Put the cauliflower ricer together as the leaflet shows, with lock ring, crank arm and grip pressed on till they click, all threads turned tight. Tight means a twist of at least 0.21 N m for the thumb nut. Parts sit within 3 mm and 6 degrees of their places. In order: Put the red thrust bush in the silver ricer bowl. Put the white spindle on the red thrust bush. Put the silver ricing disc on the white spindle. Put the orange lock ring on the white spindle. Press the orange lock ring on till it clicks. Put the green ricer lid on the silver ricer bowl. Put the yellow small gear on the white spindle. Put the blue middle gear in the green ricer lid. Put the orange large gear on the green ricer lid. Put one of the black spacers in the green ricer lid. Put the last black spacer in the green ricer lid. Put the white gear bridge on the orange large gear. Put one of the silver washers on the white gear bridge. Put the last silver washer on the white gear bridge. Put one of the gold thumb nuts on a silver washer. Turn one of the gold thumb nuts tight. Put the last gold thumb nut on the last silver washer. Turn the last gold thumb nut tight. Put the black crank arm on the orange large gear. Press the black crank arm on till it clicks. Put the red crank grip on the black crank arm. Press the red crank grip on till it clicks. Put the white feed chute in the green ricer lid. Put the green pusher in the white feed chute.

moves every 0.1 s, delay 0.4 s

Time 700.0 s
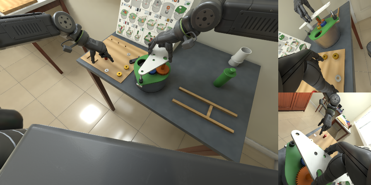C560 R519579338500600500415500553076t512494604i520583606m505583606r491536547l482535543e599527284 L453601353500600500400500490054t513506604i513415605m505463562r492466555l482467550e387540295 E510560

R501518499 L501511498t501491497i501504499
R501520499 L501511499t501495499i501504500
R500520499 L501511499t500501500i500501500
R500518499 L500511499t500499500i500504500m500500499r500500499l500500499
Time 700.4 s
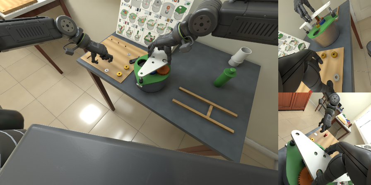C560 R519583338500600499416501554076t512494604i520583606m505583606r491536547l482535543e599528284 L453604354500600500400500490030t513490592i513433591m505463562r492466555l482467550e388541296 E510560

R500513498e499503502 L500510499t500499500i500501500m500501500r499500500l500500501
L500510499t500500499i500502500m500501500l500500501
L501508498t500501500i500499500m500500501r500500501
Rt499513502i499492501 Lt500499500
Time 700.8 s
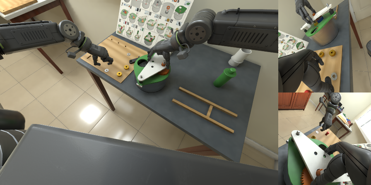C560 R519589338500600499416501554076t513494604i520583606m505583606r491536547l482535543e599531285 L453608353500600500400500490022t514485591i514437591m505463562r492466555l482467550e388543296 E510560

hold
L500500499
R501500499
hold
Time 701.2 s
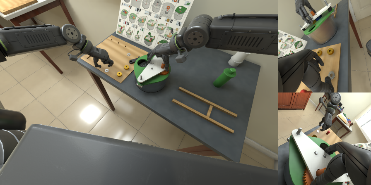C560 R519592338500600499416501554076t513494604i520583606m505583606r491536547l482535543e599532286 L453612353500600500400500490021t514485590i514439591m505464562r492466556l482467550e389544297 E510560

Rt500511502i500494501m500496500
Rt500504501i500497500m500498500 L500508499
R501499499t500499500i500501500m500501500 L499518500
Rt500499500m500501500 L499524500e505506505
Rt500499500i500502500m500502500 L499524500
Rt500499500i500502500m500502500 L500518499
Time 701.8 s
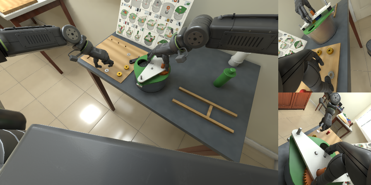C560 R519592338500600499416501554077t513494604i520583605m505583605r491536547l482535543e599532286 L453612353500600500400500490019t514483590i514438591m505463563r492466556l482467551e389544297 E510560

R500499499t500497499i500503499m500504500 L500510499501500500500t500499500i500501500
R501491499500501500500 Lt501495500i501507500
R503480500r500500501l500500501 Li501510501
R516471503500504500500i500502500m500501500r500498503 Li500504501
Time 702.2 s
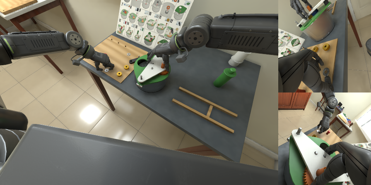C560 R519591338500600499416501554081t513491604i520585605m505585605r491536547l482535543e599531285 L452619354500600500400500490019t514483590i514438591m505463563r492466556l482467551e390546298 E510560

R532467508500507500500t500502501i500498501m500499500r500497508l501498507 Li500504501
R548469512500510500500t500508502i500492501m500493500e521492477
R560475515500512500500t500512502i500493501m500489500e524496474 Lt500498500
R567481517500514500500t500511501i500495500e524500473 Lt500497500
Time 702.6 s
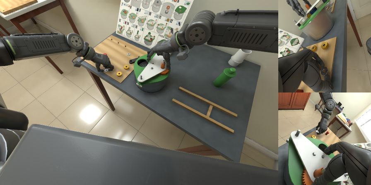C560 R519588338500600499416501555081t512489603i520588604m505589605r491536548l482535543e599531285 L452620354500600500400500490012t514479590i515445591m505463563r492466556l482467551e390547299 E510560

R570486517500515500500i500496500e523503473 Li500499501
R571489518500516500500t500497500i500499500m500500499 Lt500498500i500502500m500500499r500500499l500500499
R571492518500517499500t500493499m500499500 Lt501496499i501505499m500500497r500500497l500500498
R572494518500518499500t500498498i500498500 Lt500495498i501507498l501500498
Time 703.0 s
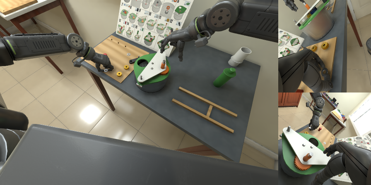C560 R534579342500600499423501563071t512497605i520581606m505580605r491533555l482533550e605528279 L452620354500600500400500490010t514478590i515447591m505463563r492466556l482467551e390547299 E510560

R572496519500519499500 Lm500500497l501500498
R572497519500519499500i500498500e509504487 L500500499t500493498m500500497r500500498l501500498
R571499519501519499500t500501500i500501500e507503489 L500497499r500500498
R572500518501519499500t500502500i501500500e505503493 L500494499
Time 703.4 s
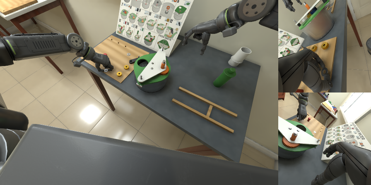C560 R557576348500600499435501576070t512496605i520579606m505578605r491533555l482533550e612530270 L452620354500600501400500490009t514477590i515447591m505463561r492466554l482467549e390547299 E510560

R571502518501519499500e503505496 L500489498i501507497m500500497r500500498l500500498
R572503518501519500500i500499500e500504503 L501481498t501495498i501505498r500500498
R572504518501519500500 L504472499t501497498i501503498r500500498l500500498
R572507518501518499500 L514463500m500499499r500499499l500499499
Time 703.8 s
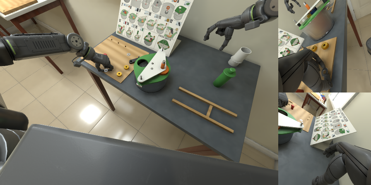C560 R579575355500600499452501588065t512500604i520578606m505577605r491533555l482533550e616532265 L452620354500600500400500490009t514477591i515447592m505463558r492466552l483467547e390547299 E510560

R571509518500517499500 L526454502t500497498
R570513518500516499500 L538451503i500504499m500500501
R569516518500515499500 L548451504e523477520
R563523516501514499500 L553455504t500498500i500502500e529474523
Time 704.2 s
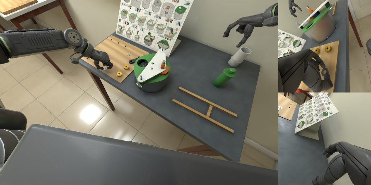C560 R602576361499600500471500596063t513502604i520577606m505577605r491533555l482533550e617533264 L453614354500600501400500490009t515477591i515447591m505463555r492466550l482467545e389545298 E510560

R554530514501512499500 L557458504t500501501i500498501m500500505r500501505l500501504e534474525
R537534509501509498500 L559461504t500500501i500499501m500500507r500501506l500501505e538476525
R520535505 L561463504t500499501i500498501m500500503r500500503l500501502e542478525
R507527502 L563465504m500500502r500500502l500500501e545480524
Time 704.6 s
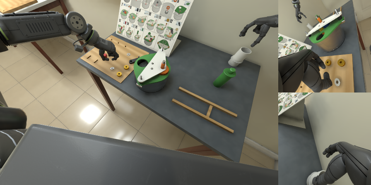C560 R625580366499600499488501599063t513502604i520577606m505577605r491533555l482533550e614537270 L465599355500600500400500490005t515474589i515450590m505463556r492465549l482466545e392539301 E510560

R502516500 L564467505m500500501l500500501e549481523
R499506499 L564471505e553484522
L549480503m500500501e541489515
hold
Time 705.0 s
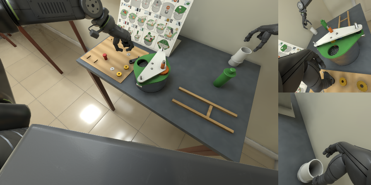C561 R637591369499600500497500600063t513502604i520577606m505577605r491533555l482533550e608544279 L484587357499600500400499490005t515474591i515449591m505463561r492466554l482467548e403531308 E510560

L511495500
hold
hold
hold
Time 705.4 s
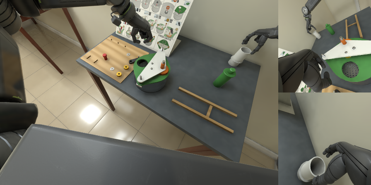C561 R637594370500600500498500600063t513502604i520577606m505577605r491533555l482533550e607546280 L502578358499600500400499491004t515473591i515448592m505463562r492466555l482467550e418525315 E510560

R498489498 L497489499
R498480497 L493480498t499503500i499497500
R497482496 L478482497t499509501i499491500
R496492495 L462494496t499510500i499491500
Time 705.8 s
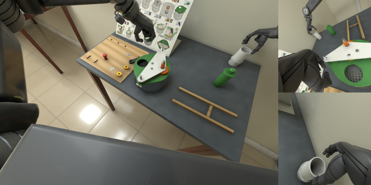C560 R637593370500600500498500600063t513502604i520577606m505577605r491533555l482533550e607546280 L504578359500600500400500490004t515473591i515448592m505463562r492466555l482467550e421524315 E510560

R496505496 L447510497e462511485
R497515497 L438524497i499497500e458518483
R498514498 L436534496e458521481
L437541496e460525480
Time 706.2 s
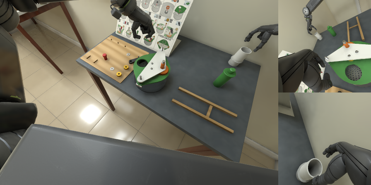C560 R637589369500600500497500600063t513502604i520577606m505577605r491533555l482533550e607544279 L500573358500600501400500490012t514478591i514443592m505463562r492466555l482467550e419523314 E510560

L440546495e465527481
L444551496e471528483
L452557496e478529487
L461560497e486527492
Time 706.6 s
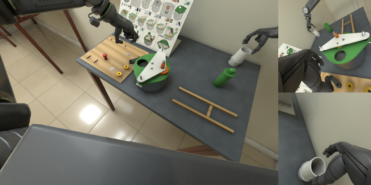C561 R637593369500600500497500600063t513502604i520577606m505577605r491533555l482533550e609545278 L482581358500600501400500490019t514483591i514438592m505463562r492466555l482467550e406528309 E510560

R499500499 L475555497
L486546498
L494530498
L498515499500500500500
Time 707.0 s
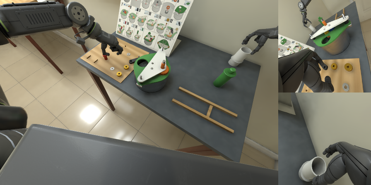C560 R637593369500600500497500600063t513502604i520577606m505577605r491533555l482533550e609545278 L465597357500600500400500490020t514483591i514438592m505463562r492466555l482467550e395536303 E510560

hold
hold
hold
R499499498
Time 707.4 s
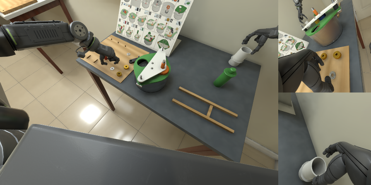C561 R636593369500600500497500600063t513502604i520577606m505577605r491533555l482533550e609545278 L460611357500600500400500490020t514483591i514438592m505463562r492466555l482467550e393543302 E510560

hold
hold
L499500499
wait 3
L499509498
L499519498500501500500
L499525498
L499523498
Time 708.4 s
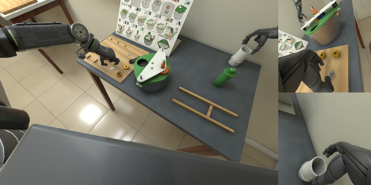C560 R636593369500600500498500600063t513502604i520577606m505577605r491533555l482533550e609545278 L460612357500600500400500490020t514483591i514438592m505463562r492466555l482467550e393543302 E510560

L499516498
hold
hold
hold
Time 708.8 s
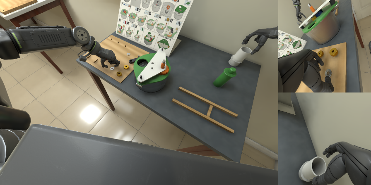C560 R636593369500600500498500600063t513502604i520577606m505577605r491533555l482533550e609545278 L460616357500600500400500491020t514483591i514438592m505463562r492466555l482467550e394546303 E510560

hold
Lt501494500i501505501
Lt501490500i501510501
L499502499t500498500i500502500
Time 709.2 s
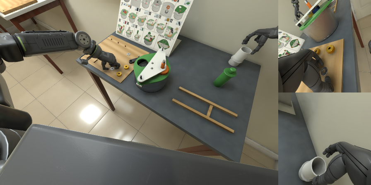C560 R636593369500600500498500600063t513502604i520577606m505577605r491533555l482533550e609545278 L460620357500600500400500491020t514483590i514438591m505463562r492466555l482467550e394547303 E510560

Lt500496499i500503499m500500498r499500498l500500499
Lt500495498i500504498m500500497l501500498
Li501504499r500500497
Li501504499m500500497l501499498
Lt501495499i501505499r500500498l501500498
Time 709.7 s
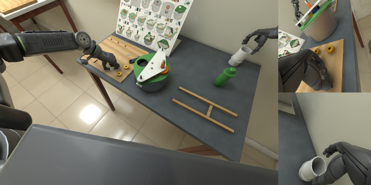C560 R636593369500600500498500600063t513502604i520577606m505577605r491533555l482533550e608545278 L460620357500600500400500491010t514477590i515445591m505463562r492466555l482467550e394547303 E510560

L500499499m500500497r500500498l500500498
L500497499i500506499r500500498l500500498
L500494499
L500490499t501494498i501506498m500500498r500500498l500500498e501492500
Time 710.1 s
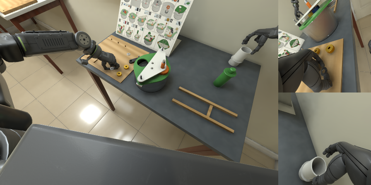C560 R636593369500600500498500600063t513502604i520577606m505577605r491533555l482533550e608545278 L460620357500600500400500491008t514475589i515445590m505463558r492466552l483467547e394547303 E510560

L500483499
L502474499t500493497i501506497m500500498r500499498l500499499
L510463499
L522453500
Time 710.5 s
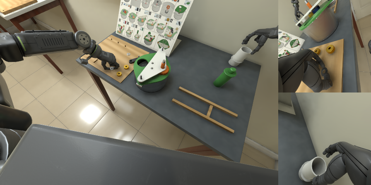C560 R636593369500600500498500600063t513502604i520577606m505577605r491533555l482533550e609545278 L460619357500600500400500491008t515475590i515446591m505463556r492467550l482467545e394547303 E510560

L536448501m500499499r499499499l500499499
L546447502e524474517
L554450502e531472520
L558453502e537472522
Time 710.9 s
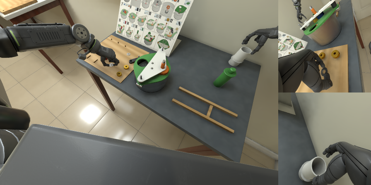C560 R637593369500600500498500600063t513502604i520577606m505577605r491533555l482533550e609545278 L461611357500600500400500491008t515475590i515446591m505463554r492466548l482466544e394544302 E510560

L561456502e541475522
L563459503e545477521
L565462503e549479520
L566466503e553482519
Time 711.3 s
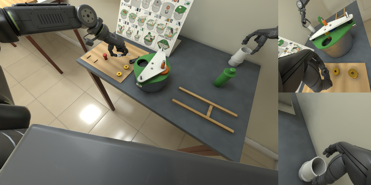C560 R636593369500600500498500600063t513502604i520577606m505577605r491533555l482533550e609545278 L476595358500600500400500491009t515475590i515446591m505462553r491465547l482465543e399536306 E510560

L568470503e557485517
L569475503e560489515
L565486502e559495513
L557501501
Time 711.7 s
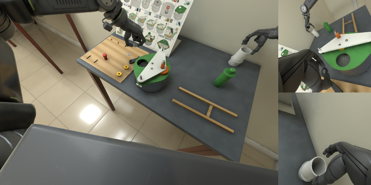C560 R636593369500600500498500600063t513502604i520577606m505577605r491533555l482533550e609545278 L496582359500600500400500491009t515475590i515446591m505462553r491465547l482465543e413528313 E510560

L541516501
L523526500
L509526500
L502518499
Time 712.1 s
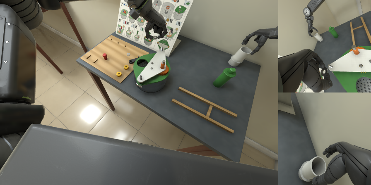C560 R636593369500600500498500600063t513502604i520577606m505577605r491533555l482533550e608545278 L517575360500600500400499491009t515475590i515446591m505462553r491465547l482465543e431523318 E510560

hold
hold
hold
hold
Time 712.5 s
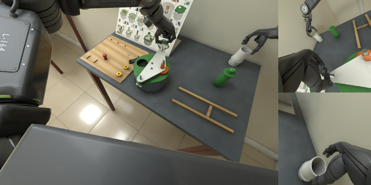C561 R636593369500600500498500600063t513502604i520577606m505577605r491533555l482533550e608545278 L526582361500600500400500491009t515475590i515446591m505462553r491465547l482465543e440527320 E510560

hold
hold
hold
L497499499
hold
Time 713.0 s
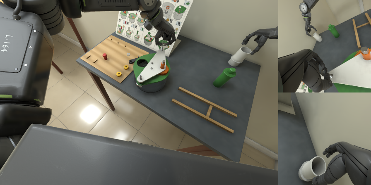C561 R636593369500600500498500600063t513502604i520577606m505577605r491533555l482533550e608545278 L526584361500600500400500491009t515475590i515446591m505462553r491465547l482465543e441528321 E510560

hold
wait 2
L499503498
L499507498
L499510498
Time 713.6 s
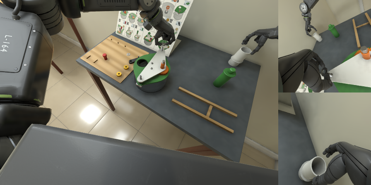C561 R636593369500600500498500600063t513502604i520577606m505577605r491533555l482533550e608545278 L525584361500600500400500491009t515475590i515446591m505462553r491465547l482465543e440528321 E510560

L499511498
L499512499
L499513499e505505502
L499513499e503505501
L499512499
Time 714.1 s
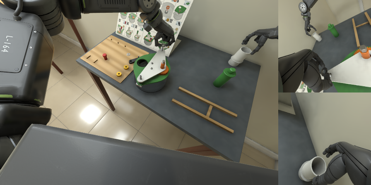C560 R636593369500600500498500600063t513502604i520577606m505577605r491533555l482533550e608545278 L525585360500600500400500491009t515475590i515446591m505462553r491465547l482465543e440529321 E510560

L499509500t499494498i501503500r500499499
hold
Lt498497500i500502500r500499500
Lt498500501i499500500
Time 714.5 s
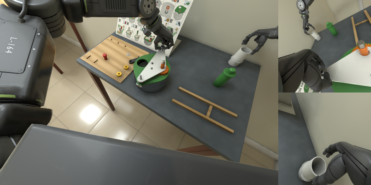C560 R636593369500600500498500600063t513502604i520577606m505577605r491533555l482533550e608545278 L526590360500600500400500491005t515473590i515449589m505462553r491465547l482465543e441530322 E510560

Lt498500502m500501501r500500502l500500501
Lm500501502l500501502
L499503501m500501503r500501502
L499497501i500501500
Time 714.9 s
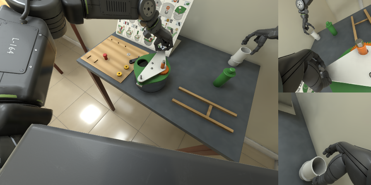C560 R636593369500600500497500600063t513502604i520577606m505577605r491533555l482533550e608546279 L526591361500600500400500491002t515471588i516450590m505462553r491464547l482465543e441531322 E510560

L499486500t500495499i500503500
L499478498t501497499i500502500m500499499r500499499
L498475497t501499500i500500501m500499499
L499477498t500504502i499497502m500500504r500500504l500500503
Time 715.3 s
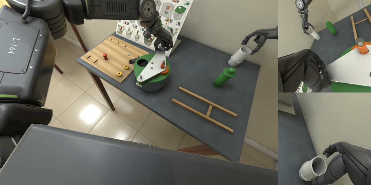C560 R636593369500600500497500600063t513502604i520577606m505577605r491533555l482533550e608546279 L526592361500600500400500491004t515473590i515450590m505463555r491465549l481466544e441531322 E510560

L499481499t500504502m500501507r500501504
L499491499t500503501m500502505l500500503
L499500499i500499500m500501503r500500502
Lm500500502l500500501
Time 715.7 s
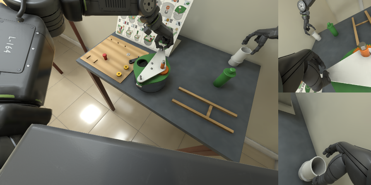C560 R636593369500600500498500600063t513502604i520577606m505577605r491533555l482533550e608545278 L526587360500600500400500491000t515469589i515451590m505463555r491464549l481466545e440529321 E510560

L498503499r500500502
Lm500499501l501500501
hold
Lr500501501
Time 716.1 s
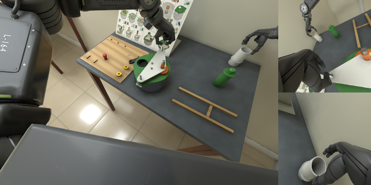C561 R636593369500600500497500600063t513502604i520577606m505577605r491533555l482533550e608545278 L526583360500600500400500491004t514473591i515448592m505464561r492465553l481466548e440528321 E510560

Ll500501501
L499498499
L499488500e503493498
L498479503t500503500i500497500
L496483513500499500500t499508500i499492500
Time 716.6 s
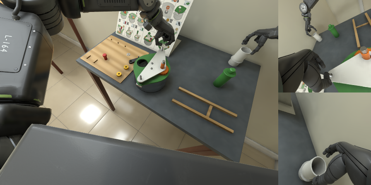C561 R636593369500600500498500600063t513502604i520577606m505577605r491533555l482533550e608545278 L526584360500600500400500491005t514473591i515448592m505464562r492466555l482466549e440528321 E510560

L493495524500498500500t499509501i499491500
L491515536500497500500
L490532542500496500500t500503500
L489547543500495500500
